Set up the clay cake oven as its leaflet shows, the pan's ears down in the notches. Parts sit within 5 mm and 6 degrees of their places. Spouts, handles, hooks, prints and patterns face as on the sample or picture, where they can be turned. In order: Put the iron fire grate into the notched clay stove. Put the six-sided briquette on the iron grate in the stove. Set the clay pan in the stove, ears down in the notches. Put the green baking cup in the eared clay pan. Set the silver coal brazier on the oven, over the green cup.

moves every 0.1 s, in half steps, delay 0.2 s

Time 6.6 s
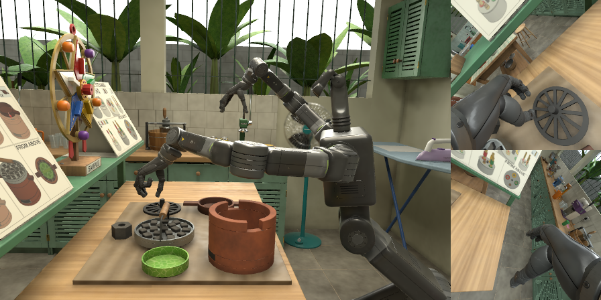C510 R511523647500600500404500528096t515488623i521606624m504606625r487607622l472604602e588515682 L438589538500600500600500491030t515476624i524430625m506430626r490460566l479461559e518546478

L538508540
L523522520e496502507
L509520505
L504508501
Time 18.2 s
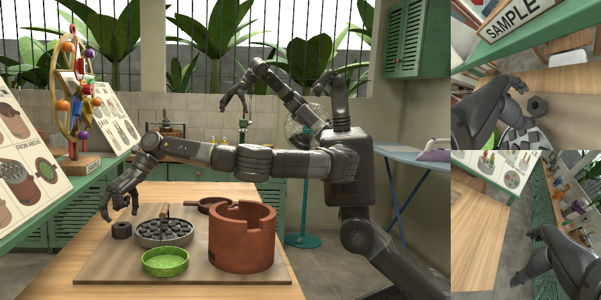C510 R511523647500600500404500528096t515488623i521606624m504606625r487607622l472604602e589514682 L427591488500600500578500562063t515492625i524415626m507414626r490460566l478461559e520547473

hold
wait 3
L504496499
hold
hold
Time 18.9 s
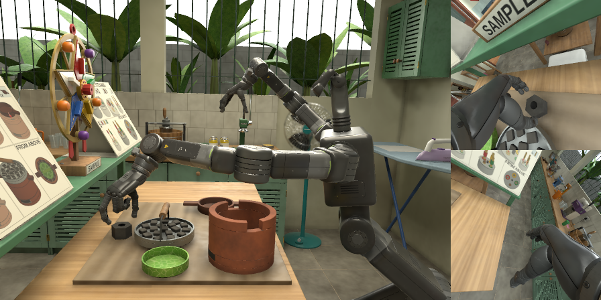C510 R511523647500600500404500528096t515488623i521606624m504606625r487607622l472604602e589514682 L427592488500600500578500562063t515492625i524415626m507414626r490460566l478461559e521548473

hold
L501510503e499496504
L501522503t500497500i500502500m500503500e497504503
L501530503t500494500i500504500m500505500e497510503
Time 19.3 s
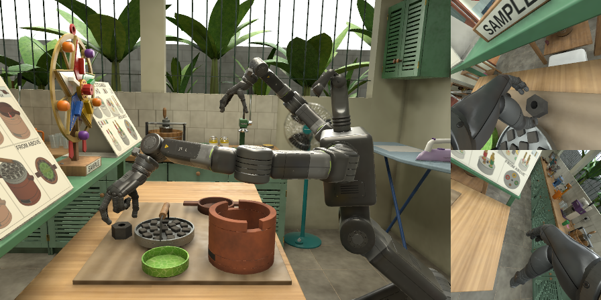C510 R511523647500600500404500528096t515488623i521606624m504606625r487607622l472604602e588514682 L427592487500600500578500562063t515492625i524415626m507414626r490460566l478461559e521548473

L499530502i500504500m500505500
L499528502t500496500i500505500m500505500
L501522503t500496500i500505500m500506500
L501512503i500505500m500506500
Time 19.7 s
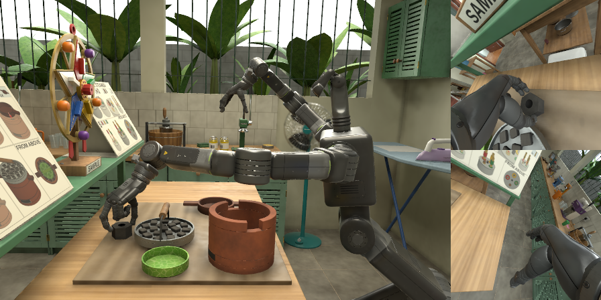C510 R511523647500600500404500528096t515488623i521606624m504606625r487607622l472604602e588514682 L427599488500600500578500562053t515487625i524418626m507419626r490460566l478461559e520549473

Lt500496500i500505500m500506500
Lt500501500i500502500m500500499
Lt500493499i499503499m500503499r500500499
Lt501486498i499505499m500506498r500500497l501500497
Lt501481497i499508499m499509498
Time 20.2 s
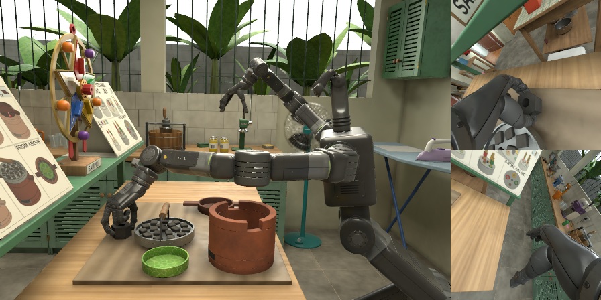C510 R511523647500600500404500528096t515488623i521606624m504606625r487607622l472604602e588514682 L426601488500600500578500562048t515487625i524424626m507423625r490460566l478461559e520550473

Lr500500497
Lt501482497i499509499m500510498r500500497l501499497
hold
L502488501r500500497l500500498
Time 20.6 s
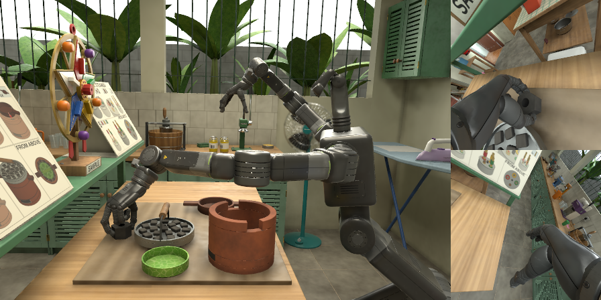C510 R511523647500600500404500528096t515488623i521606624m504606625r487607622l472604602e588514682 L426602488500600500578500562045t515484624i524424625m506424625r490460563l479461557e520551473

L502472501r500500497l500500498
L502448501
L504424501r499499497l500499498
L504402501
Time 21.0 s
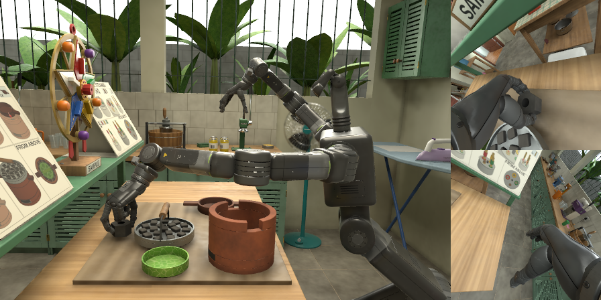C510 R510523647500600500404500528096t515488623i521606624m504606625r487607622l472604602e588514682 L426600488500600500578500562045t515484624i523424626m507424625r491460560l479460554e520550473

L504388501
L523394495500506500500r500499499l500499499e513454492
L556412484500516500500
L585438471500524500500
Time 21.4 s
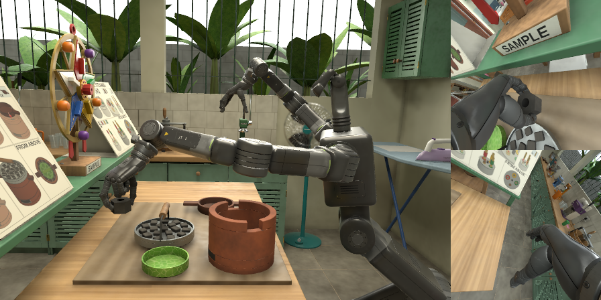C510 R511523647500600500404500528096t515488623i521606624m504606625r487607622l472604602e589514682 L427580488500600500579500562045t515484624i523424626m507425625r490459557l479459552e520544475

L602462466500528500500r500498499
L608476466500530500500
L612478467500532500500
L612478467501532498500
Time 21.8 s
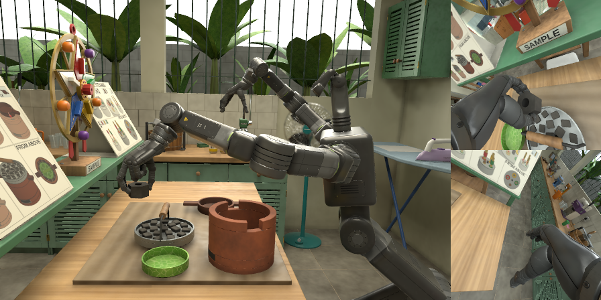C510 R511523647500600500404500528096t515488623i521606624m504606625r487607622l472604602e589514682 L443569482500600500588500548045t515484624i523424626m507425625r490457556l478458551e531540460

L612478467501532498500
L612480467501532498500
L614484466501534498500
L614488466501534498500
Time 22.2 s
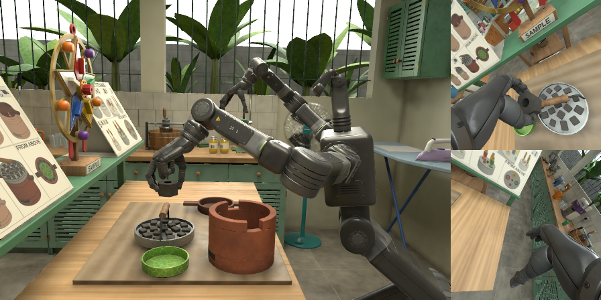C510 R511523647500600500404500528096t515488623i521606624m504606625r487607622l472604602e588514682 L465565475499600500596501528045t515484624i523424626m507425625r490457556l478458551e548546444

L614492466501532498500
L612494467500532500500e589550472
Re496502499 L612496465500532500500e584558481
L610498466501532498500
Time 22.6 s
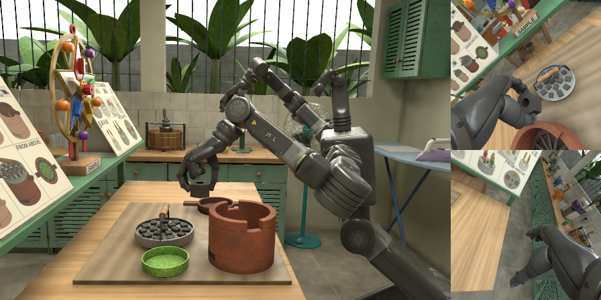C510 R511523647500600500404500528096t515488623i521606624m504606625r487607622l472604602e588514682 L487563468500600500600500505045t515484624i523424626m507425625r490457556l478458551e567554435

L602496470501530498500
L584506475501524498500
L553516486501516498500
L525518494
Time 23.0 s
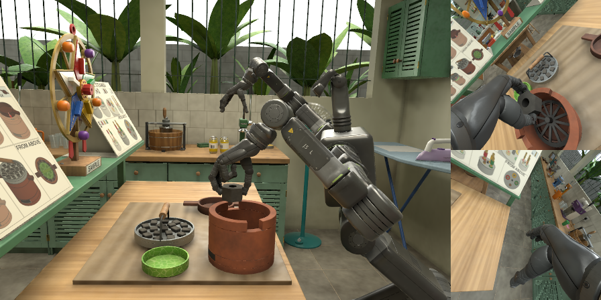C510 R511523647500600500404500528096t515488623i521606624m504606625r487607622l472604602e588515682 L508563462499600500599501485045t515484624i523424626m507425625r490457556l478458551e583565432

L509510499
hold
hold
hold
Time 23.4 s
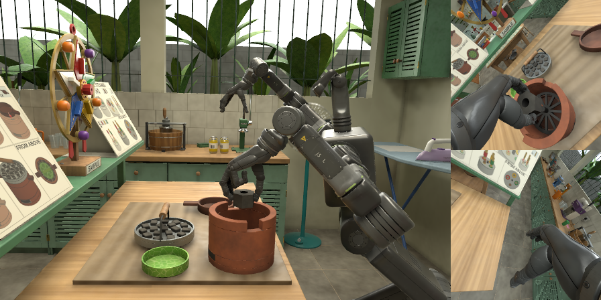C510 R511523647500600500404500528096t515488623i521606624m504606625r487607622l472604602e588515682 L513566460500600500598500480045t515484624i523424626m507425625r490457556l478458551e590569432

hold
hold
L499498502
hold
L501498504
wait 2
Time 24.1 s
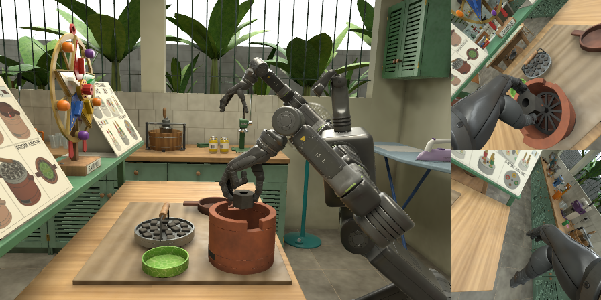C510 R511523647500600500404500528096t515488623i521606624m504606625r487607622l472604602e588515682 L513566460500600500598500480045t515484624i523424626m507425625r490457556l478458551e590569432

hold
L501504498499502502500
L501512498499504504500e505514504
L502520501497504501500
L501524503
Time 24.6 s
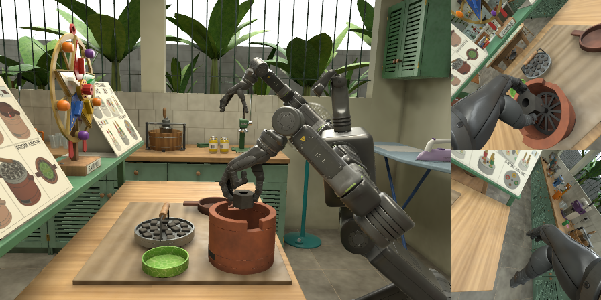C510 R511523647500600500404500528096t515488623i521606624m504606625r487607622l472604602e588515682 L513567460500600500598500479045t515484624i523424626m507425625r490457556l478458551e590569432

L501534503
L501540503t500482497i500508499m499509498
L502544501
L502544501
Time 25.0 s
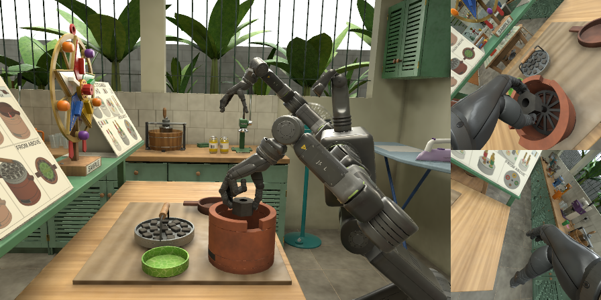C510 R511523647500600500404500528096t515488623i521606624m504606625r487607622l472604602e588515682 L513572460500600499597500478045t515484624i523424626m507425625r490457556l478458551e593572432

L501544503e528520505
L501544503e521520507
L499542502
L501536503
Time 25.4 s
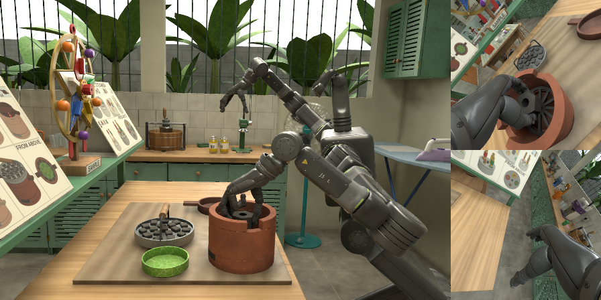C510 R511523647500600500404500528096t515488623i521606624m504606625r487607622l472604602e588515682 L513581460500600499597500478045t514484624i524424626m506424626r490457556l478458551e599575433

L501528503
L501518503
L502510501
hold
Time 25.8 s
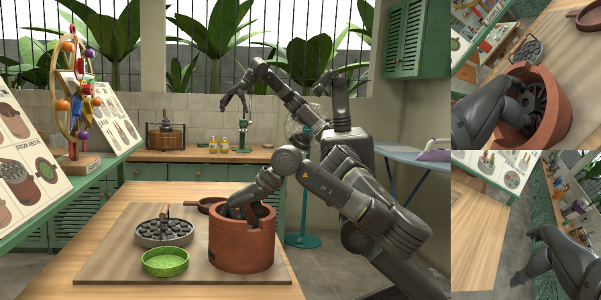C510 R511523647500600500404500528096t515488623i521606624m504606625r487607622l472604602e588515682 L513590460499600499597500478045t514484624i524424626m506424626r490457556l478458551e602577434

hold
L499500502
hold
Lt501491499i500504499m500505499
L500498500t500499500i500501500m500501500
L502496501t500501500i500499500m500499500
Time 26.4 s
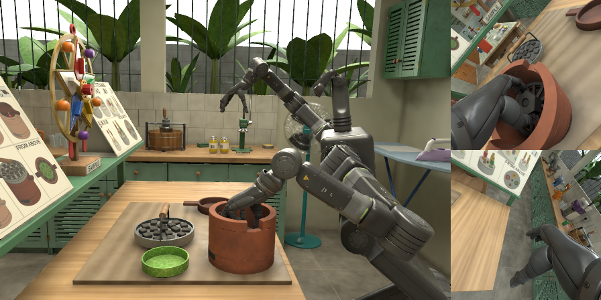C510 R511523647500600500404500528096t515488623i521606624m504606625r487607622l472604602e588515682 L513591460499600499597501478045t514484624i524424626m506424626r490457556l478458551e603578435

Lt500501500i500498500m500498500
Lt500502500i500497500m500498500
Lt500502500i500497500m500497500
L499498502t500504500i500497500m500496500
Lt500501500i500497500r500501502l501502502
L499484502r500502506l500502506
L501466503r500502504l500501504
